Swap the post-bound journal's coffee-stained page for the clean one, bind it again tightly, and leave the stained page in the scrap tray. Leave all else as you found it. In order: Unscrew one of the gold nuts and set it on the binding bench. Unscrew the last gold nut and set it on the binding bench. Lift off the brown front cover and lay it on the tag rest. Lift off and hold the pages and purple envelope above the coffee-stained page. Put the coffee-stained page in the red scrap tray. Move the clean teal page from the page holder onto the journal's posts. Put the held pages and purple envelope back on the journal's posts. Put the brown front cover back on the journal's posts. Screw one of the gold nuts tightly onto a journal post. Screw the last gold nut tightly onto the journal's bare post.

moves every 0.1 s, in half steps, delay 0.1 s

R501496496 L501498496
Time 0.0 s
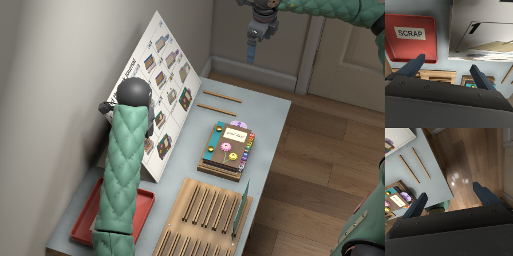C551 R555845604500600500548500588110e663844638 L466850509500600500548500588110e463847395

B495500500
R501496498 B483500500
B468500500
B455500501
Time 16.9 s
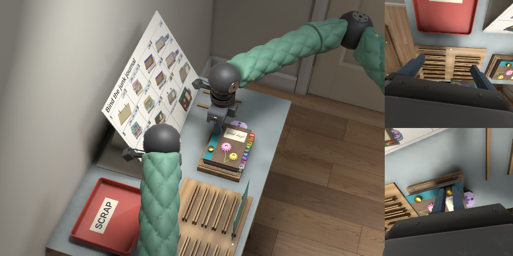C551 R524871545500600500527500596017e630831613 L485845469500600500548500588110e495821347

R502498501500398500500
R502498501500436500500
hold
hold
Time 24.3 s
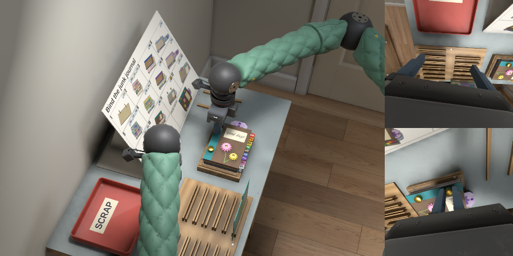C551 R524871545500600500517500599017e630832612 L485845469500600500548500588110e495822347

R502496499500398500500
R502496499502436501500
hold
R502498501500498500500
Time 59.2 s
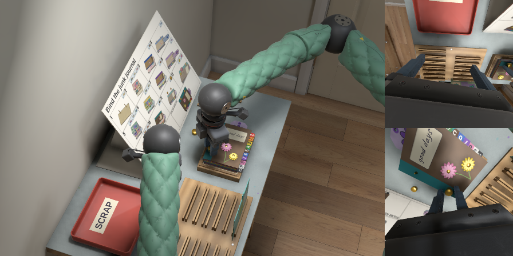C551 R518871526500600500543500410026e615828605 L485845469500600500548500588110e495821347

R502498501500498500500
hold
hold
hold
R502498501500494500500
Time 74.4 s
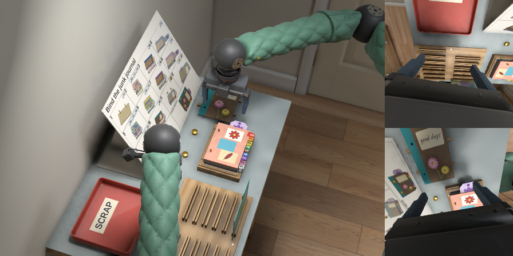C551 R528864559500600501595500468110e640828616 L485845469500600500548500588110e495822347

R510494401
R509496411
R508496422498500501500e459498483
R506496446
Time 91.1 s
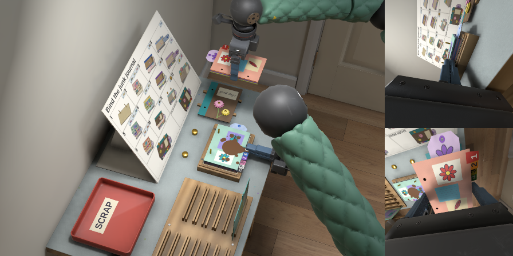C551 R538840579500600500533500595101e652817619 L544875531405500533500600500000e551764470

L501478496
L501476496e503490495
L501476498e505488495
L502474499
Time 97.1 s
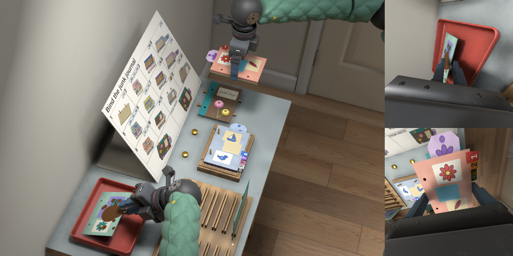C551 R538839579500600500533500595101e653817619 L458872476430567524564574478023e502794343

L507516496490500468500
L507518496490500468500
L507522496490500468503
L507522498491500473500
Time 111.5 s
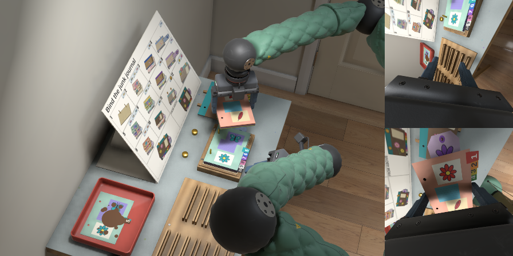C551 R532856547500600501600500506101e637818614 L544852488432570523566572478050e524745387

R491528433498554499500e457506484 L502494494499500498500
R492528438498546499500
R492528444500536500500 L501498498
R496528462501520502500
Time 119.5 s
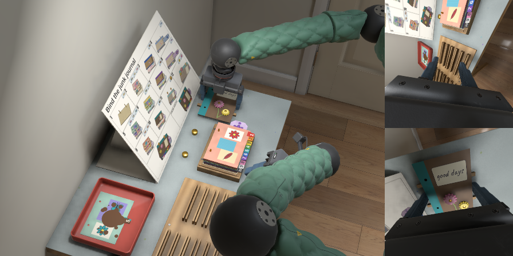C551 R527884582500600500595500468104e648830619 L544852488433571523567571477050e525744386

R501496496500500500490
R501496496500500500490
hold
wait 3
R501484498
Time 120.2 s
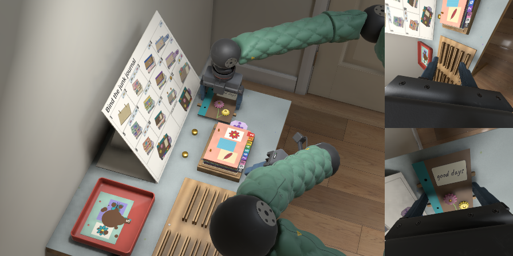C551 R527884582500600500595500468104e648830619 L544852488433571523567571477050e525744386

R501468498
R501444496
R503426490e487470494
R503424466
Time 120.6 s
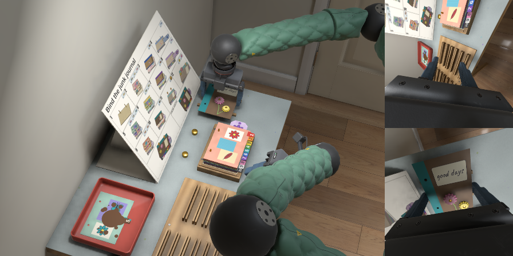C551 R527876582500600500595500468104e648825619 L544852488433571523567571477050e525744386

R505436435
R505464412
R506488400
R507498394
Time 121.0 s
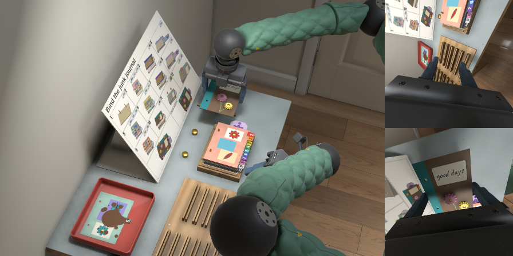C551 R528865570500600501595501468104e644822617 L544852488433571523567571477050e525744386

R509496395e455496484
R507496394e449492480
R507496396e449496480
R508502409e453502481
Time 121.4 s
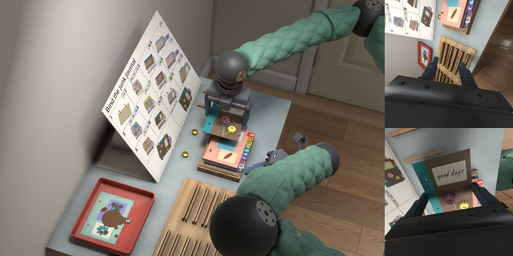C551 R529865544500600501595500468104e633819613 L544852488433571523567571477050e525744386

R505510427
R504518455
R502520484
R503512497
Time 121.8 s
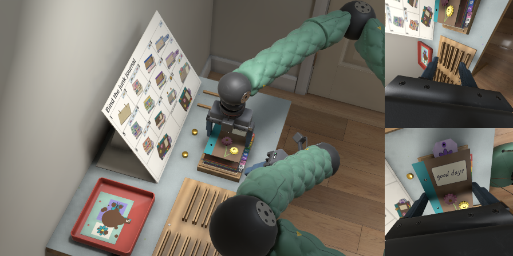C551 R530868532500600501595500468104e628821611 L544852488433571523567571477050e525744386

R502502501
R501498498
hold
hold
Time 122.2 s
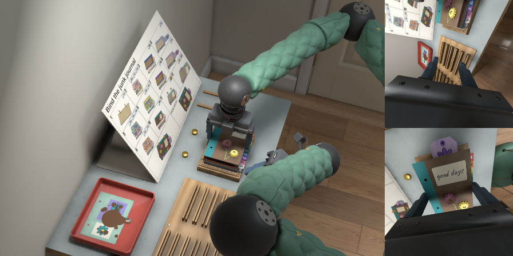C551 R530870532500600500595500468104e628821611 L544852488433571523567571477050e525744386

hold
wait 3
R501498498500502500500
R500500500
R500504500
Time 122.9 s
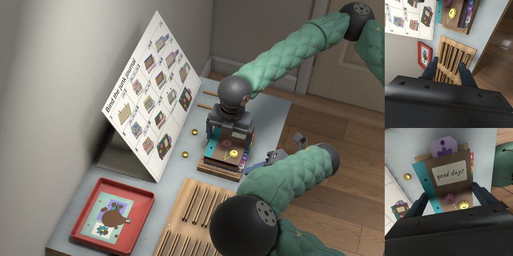C551 R530870532500600500595500467104e628821611 L544852488433571523567571477050e525744386

R501506498
R501506498
R501506498
R501506496
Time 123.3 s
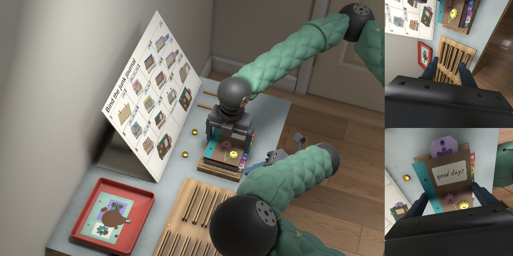C551 R530872532500600500595500467104e628822611 L544852488433571523567571477050e525744386

R501504496
R501500498
hold
hold
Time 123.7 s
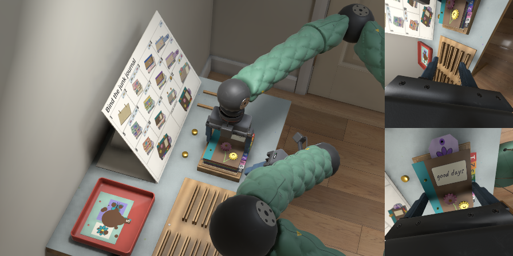C551 R530873532500600500595500467104e628823611 L544852488433571523567571477050e525744386

R501498496500500500514
hold
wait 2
R501496498
R501490498
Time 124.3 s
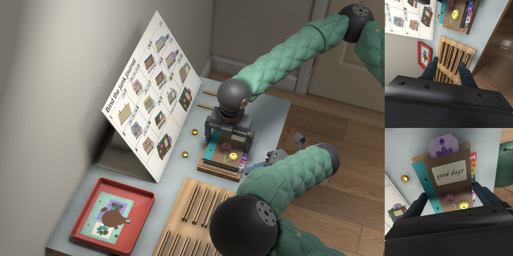C551 R530873532500600500595500467110e628823611 L544852488433571523567571477050e525744386

R501480498
R501468498
R497460497500500500483
R474464495
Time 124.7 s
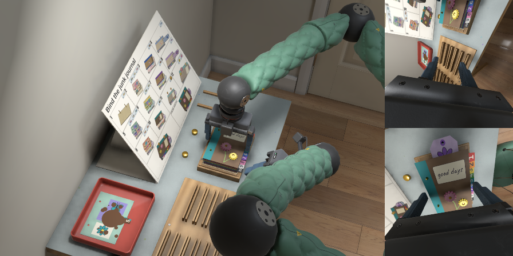C551 R530870532500600500595500467110e628822611 L544852488433571523567571477050e525744386

R450476495500496500462e458490479
R431486494500472500500
R425492495500444500463
R423496494502420501500
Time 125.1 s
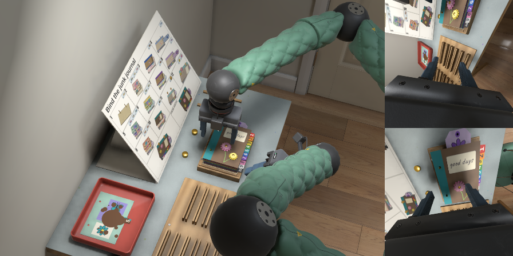C551 R520865532500600500597500476072e620819607 L544852488433571523567571477050e525744386

R429498496502406501483
R438508494500402500500e450516470
R443520495499398502500e454518471
R462532496499398502500
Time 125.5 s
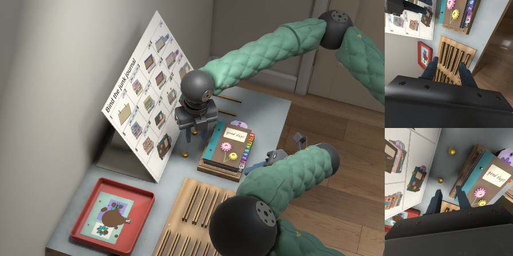C551 R505865531501600500591499541034e609821600 L544852488433571523567571477050e525744386

R484540498500396500500
R498536499500404500500
R502524499499420502500
R502512499499444502500
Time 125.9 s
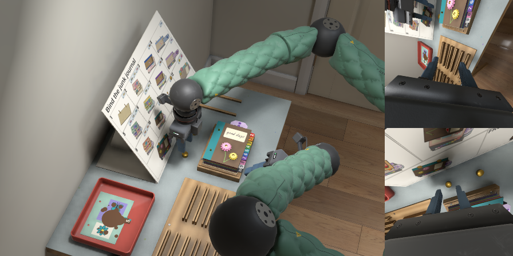C551 R499874531501600500531500595034e605828599 L544852488433571523567571477050e525744386

R502504499502474501500
R501498498
hold
hold
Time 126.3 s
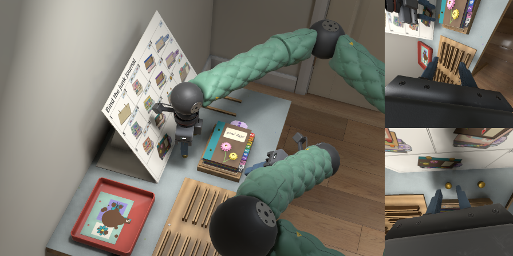C551 R499876531500600500513499599034e605828598 L544852488433571523567571477050e525744386

hold
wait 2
R502506499500500500497
R502516499500500500496
R501526498
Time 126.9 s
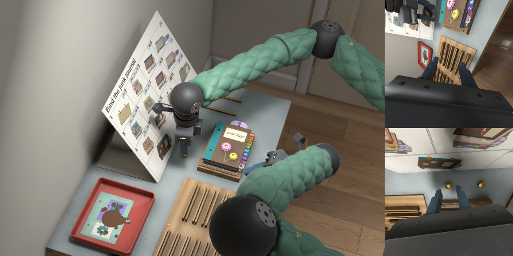C551 R499876531500600500513499599034e605828598 L544852488433571523567571477050e525744386

R501530496
R503528497
R502520499
hold
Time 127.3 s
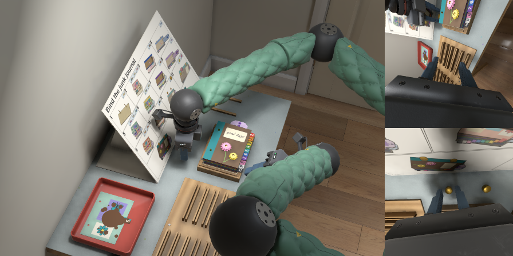C551 R499884530501600500513500599030e605832599 L544852488433571523567571477050e525744386

R501500498
R501498498499500502470
hold
R502496499500500500500
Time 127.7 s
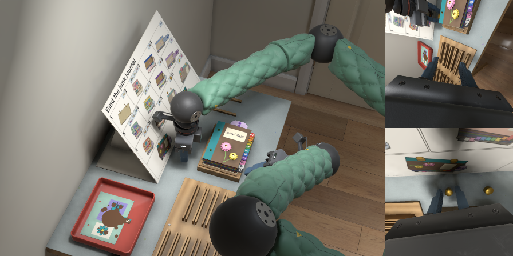C551 R499885530500600500513500599030e605833599 L544852488433571523567571477050e525744386

hold
R501496498
hold
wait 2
R501488498
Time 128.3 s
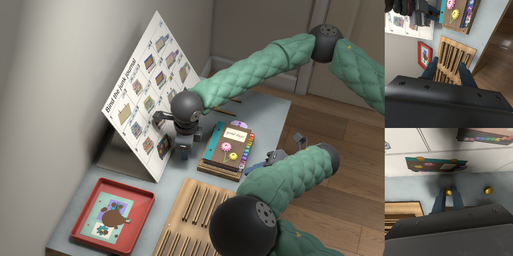C551 R499884530500600500513500599017e605833599 L544852488433571523567571477050e525744386

R501474498500498500500
R502454499500488500500e497480497
R504438499500478500500
R514424495500466500500
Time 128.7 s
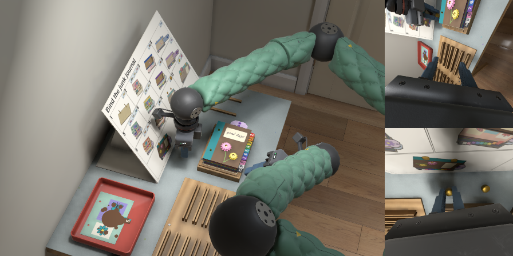C551 R499879530500600500509500600017e605830599 L544852488433571523567571477050e525744386

R527424493500458500500
R552446485500456500500
R574478478500456500500
R574496480500462500500
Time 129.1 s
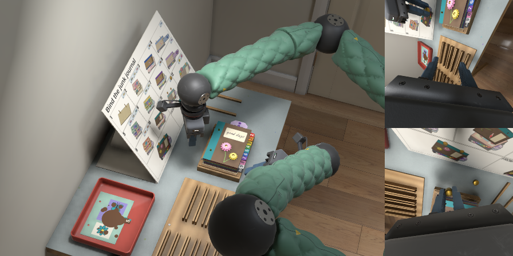C551 R507865528499600500476500597017e611824602 L544852487433571523567571477050e525744386

R560504485501470498500
R534514490501484498500
R512518495
hold
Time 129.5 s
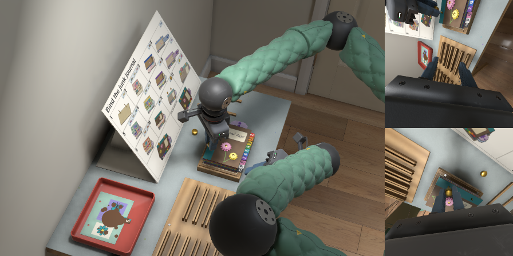C551 R518867526500600500459500591017e615826605 L544852488433571523567571477050e525744386

R501502498
hold
hold
hold
R501498498
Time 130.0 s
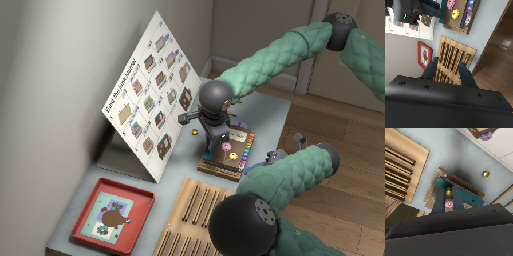C551 R518868526500600500460500591017e615826605 L544852488433571523567571477050e525744386

R501502498
R501504498
R501506498
R501506498e495504497
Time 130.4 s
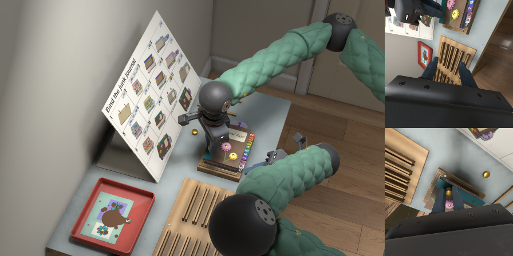C551 R518870526500600500460500591017e615827605 L544852488433571523567571477050e525744386

R501504498
R502500499
R502500499
hold
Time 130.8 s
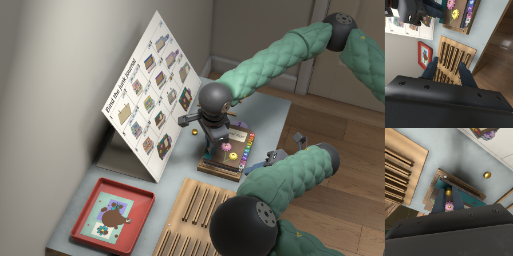C551 R518871526500600500460500591017e615826605 L544852488433571523567571477050e525744386

R501498498
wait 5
R502498499500544500500
R502498499500590500500
R501498498500606500500
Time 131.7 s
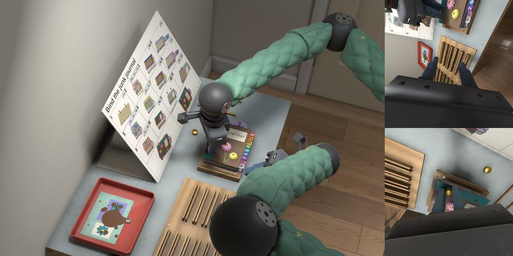C551 R518871526500600500481500598017e615826605 L544852488433571523567571477050e525744386

R501498498500606500500e495496497
R501498498500608500500
R501498498500606500500
R501498498500606500500e495498497
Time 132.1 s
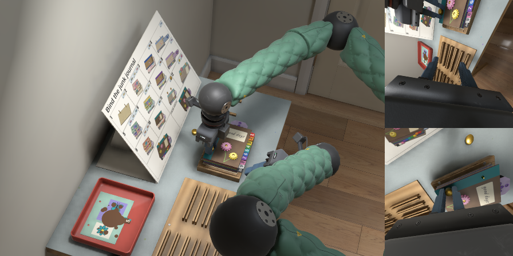C551 R518871526500600500567500575017e615825605 L544852488433571523567571477050e525744386

R501498498500606500500
R501498498500606500500
R502498499500606500500e497494497
R502498499500606500500
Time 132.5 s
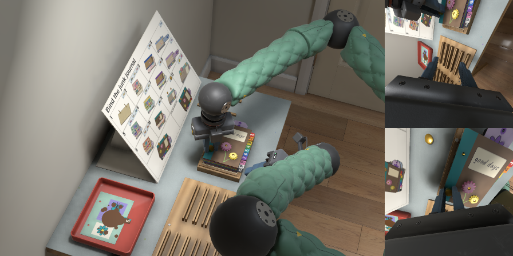C551 R518871526500600500600500503017e615822605 L544852488433571523567571477050e525744386

R501498498500606500500
R501498498500606500500e495496497
R501498498500606500500
R501498498500606500500
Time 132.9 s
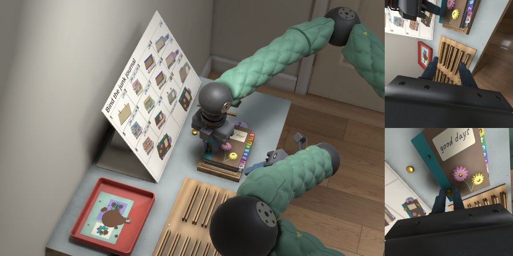C551 R518871526500600500578500438017e616821605 L544852488433571523567571477050e525744386

R501498498500608500500e497492497
R502498499500606500500
R502498499500608500500
R502498499500608500500
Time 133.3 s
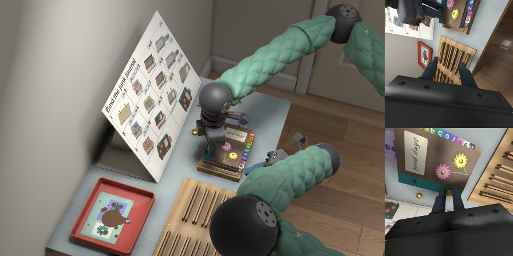C551 R518871526500600500508500400017e616818605 L544852488433571523567571477050e525744386

R501498498500606500500e497490497
R501498498500606500500
R502498499500608500500
R502498499500606500500
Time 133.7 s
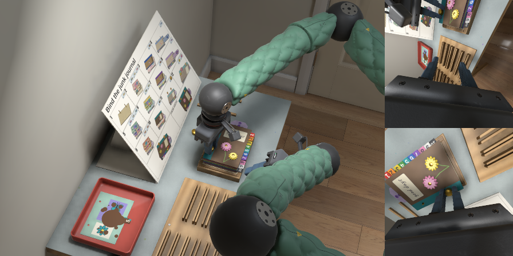C551 R517871526499600500434500425017e616815604 L544852488433571523567571477050e525744386

R502498499500608500500e493492494
R501498498498606499500
R501498498498608499500
R502498499500608500500e495488495
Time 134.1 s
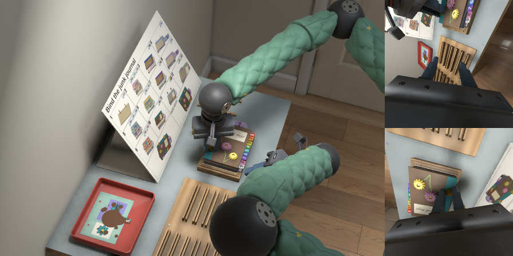C551 R518871526500600500400500497017e617813604 L544852488433571523567571477050e525744386

R502498499500598500500
R502498499501562498500
R501498498501524498500
R501498498500504500500
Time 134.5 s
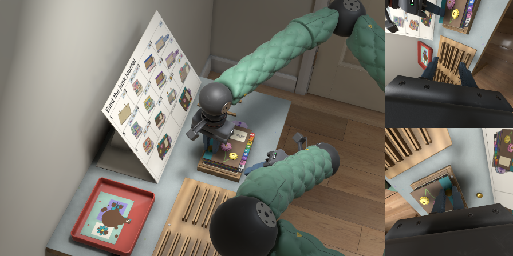C551 R518871526500600500414500552017e617810604 L544852488433571523567571477050e525744386

hold
R502498499500500500515
R502498499500500500509
hold
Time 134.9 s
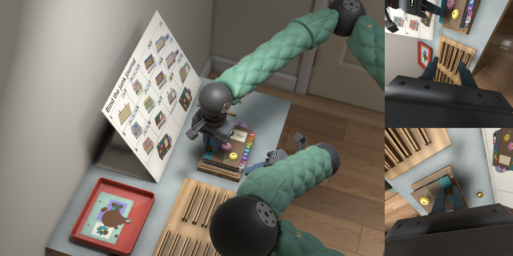C551 R518871526500600500415500553029e617810603 L544852488433571523567571477050e525744386

hold
hold
hold
R501496498500492500500
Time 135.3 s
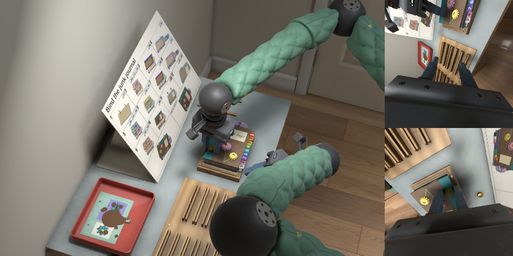C551 R518871526500600500415500552026e617810604 L544852488433571523567571477050e525744386

R501498498500454500500
R501498498500412500500
R501498498502394501500e494516500
R501496498502392501500
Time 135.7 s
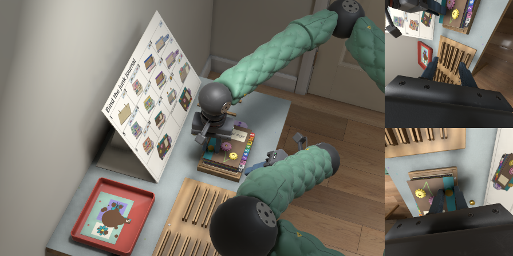C551 R518871526500600499401500511026e617812604 L544852488433571523567571477050e525744386

R501496496500388500500
R501498496500390500500
R502498499500392500500
R502498499500390500500e492516498
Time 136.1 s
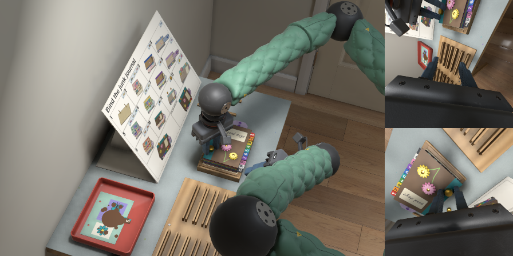C551 R518871526500600500425500434026e616815604 L544852488433571523567571477050e525744386

R501496498499390502500
R501496498499390502500
R501498498500390500500
R501498498500392500500e494512498
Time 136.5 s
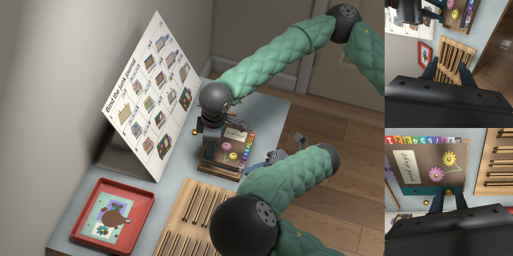C551 R518871526500600500509500400026e616819605 L544852488433571523567571477050e525744386

R501496498500390500500
R502496499502390501500
R502498499500390500500
R501498498500392500500
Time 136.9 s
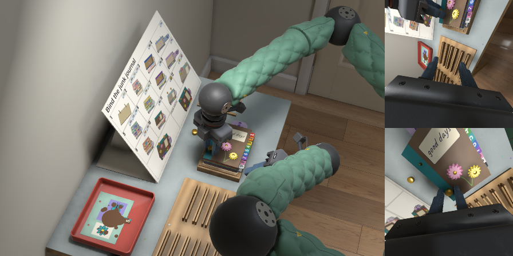C551 R518871526500600500580500440026e616821605 L544852488433571523567571477050e525744386

R501498498499392502500e496512499
R501496498500390500500
R501496498500390500500
R501498496500390500500
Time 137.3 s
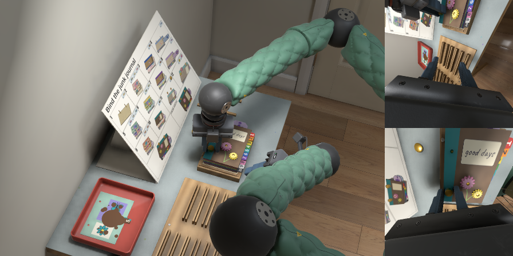C551 R518871526500600500600500508026e616822605 L544852488433571523567571477050e525744386

R502498499500392500500e496512499
R501496498500392500500
R501496498502392501500
R501498496502392501500
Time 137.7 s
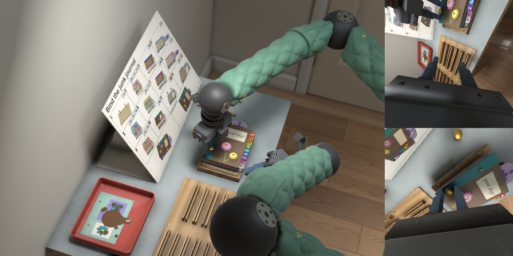C551 R518871526500600500553500585026e615825605 L544852488433571523567571477050e525744386

R501498498500390500500e496510499
R501498498500390500500
R502496499500392500500
R502496499500396500500
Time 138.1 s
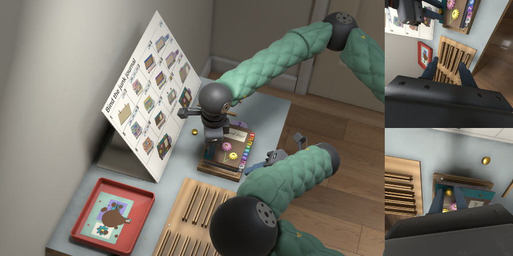C551 R518871526500600500484500599026e615826605 L544852488433571523567571477050e525744386

R501496498500438500500
R501498498500480500500
hold
R501498498502500501474
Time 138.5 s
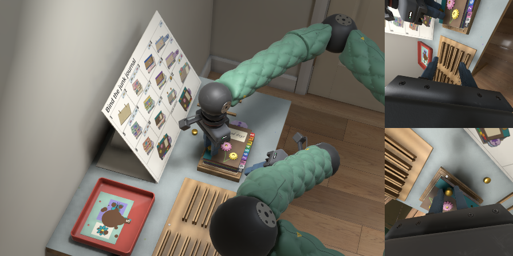C551 R518871526500600499447501585026e615828605 L544852488433571523567571477050e525744386

hold
hold
hold
hold
